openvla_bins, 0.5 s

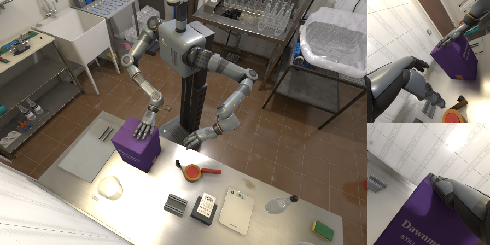R -213 68 1089, -19 87 46, -30 39 -87, 27, tips 59 103 74, 33 142 98, 6 152 102, -22 144 97. L 63 107 995, -39 62 68, 86 -2 51, 96, tips 26 5 124, 29 -108 122, 6 -110 124, -18 -110 120. Base. Camera 1195, 4 -56 -83

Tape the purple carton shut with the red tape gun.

128 128 128 128 128 128 70 127 128 129 129 130 126 128 128 128 128 127 130 128 128 128 128 128 128 255 125 129 128 128 128 128 128 128 128 128 129 128 128 128 128
